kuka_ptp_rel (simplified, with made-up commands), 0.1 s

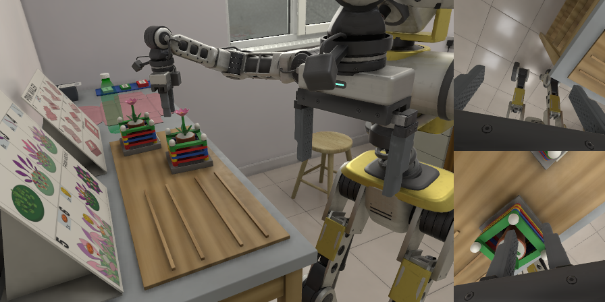R joints 1 83 24 96 -95 115 50, 332 -523 1045, 1 0 -100, -72 -69 0, 32. L joints 130 30 -109 87 -57 95 -128, 447 140 1152, 0 0 -100, 0 -100 0, 110. Torso joints 405. Base. Camera 770 339 1355, -54 -72 -43, -78 62 -7

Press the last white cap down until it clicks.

R: PTP_REL {A1 -5.27, A2 0.52, A3 5.42, A4 -0.19, A5 0.58, A6 0.09, A7 -0.40}
L: PTP_REL {A1 0.04, A2 -0.05, A3 0.03, A4 -0.10, A5 0.04, A6 0.08, A7 -0.03}
